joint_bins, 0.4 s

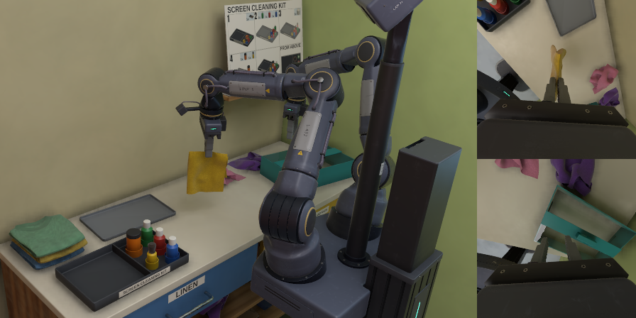R joints -12 19 -24 93 -13 66 -26, 453 -320 191, 0 0 -100, 34 -94 0, 34. L joints -74 61 -94 94 47 81 34, 453 90 232, 8 -6 -100, 82 -56 10, 5. Torso joints 502. Base. Camera -549 1070 854, 61 -68 -41, -72 -69 7

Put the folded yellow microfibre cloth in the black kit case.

128 128 128 128 128 128 128 79 134 113 110 147 127 112 114 14 128 128 128 128
